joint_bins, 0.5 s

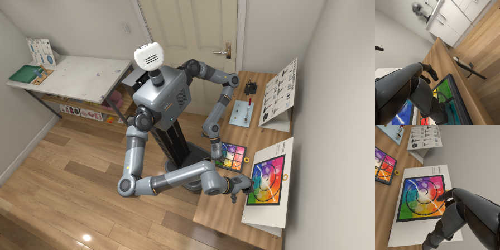R joints 43 69 -36 112 77 -53 -29, 633 -202 259, 40 -10 -91, 37 93 6, 71, tips 17 -13 122, 29 105 124, 6 44 75, -13 40 67. L joints 40 44 -88 120 -3 -50 40, 411 -43 31, 35 6 -93, -40 91 -9, 37, tips 17 -10 112, 27 -81 112, 6 -45 65, -14 -43 57. Torso joints 730. Base. Camera 684 -432 1120, -46 38 -81, 80 57 -19

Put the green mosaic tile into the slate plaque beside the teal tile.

128 128 128 128 128 128 128 188 128 128 128 128 128 128 128 128 128 128 128 128 130 144 151 172 135 102 151 158 127 140 135 129 115 137 128 128 133 128 129 133 128 128 128 128
